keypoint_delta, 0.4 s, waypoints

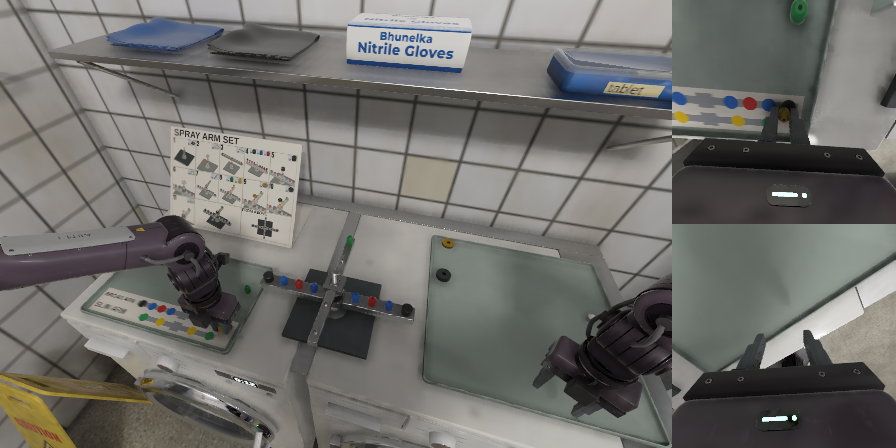R 400 600 188, 0 100 0, 70 0 -71, 55. L -266 656 351, 0 100 0, 96 0 -28, 15. Base. Camera 677, 0 69 73, 100 0 0

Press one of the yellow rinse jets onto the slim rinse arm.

R500500500500500500500500500 L513477505486500504515501496 B500500500
